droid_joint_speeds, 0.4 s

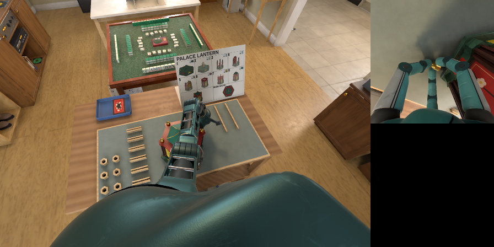R joints 44 37 47 -27 -63 -127, 421 -379 30, -4 13 -99, 0 99 13, 13, tips 0 -10 152, 15 9 152, -15 8 152. Torso joints 752. Base. Head -37 57. Camera 86 -42 834, 43 -33 -84, -60 -80 0

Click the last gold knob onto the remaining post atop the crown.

[0.06, 0.14, -0.28, -0.01, 0.15, 0.01, 1.00, 0.000, -0.003, 0.001, 0.000, 0.000, 0.000, 0.000, 0.000, 0.000, 0.000, 0.000, 0.000, 0.000, 0.00, 0.00]
